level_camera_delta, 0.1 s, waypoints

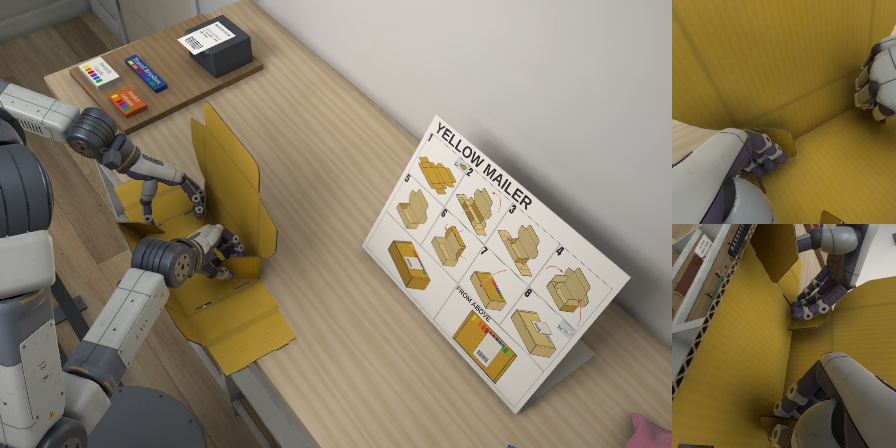R -200 1016 741, 51 85 9, -20 2 98, 0, tips 14 34 123, 21 47 124, 3 45 124, -12 45 121, -27 48 108. L -315 1016 863, 12 90 -41, -92 -5 -39, 77, tips 15 -1 124, 21 -93 125, 4 -93 125, -12 -94 122, -28 -95 107. Base. Camera 1907, 0 77 64, 100 0 0

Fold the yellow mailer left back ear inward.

R498505500500500500500t505538480i497478488m502490494r501497499l500500501 L467481551500499500502t501500500i500500500m499499501r500500500l500500500 B500501500
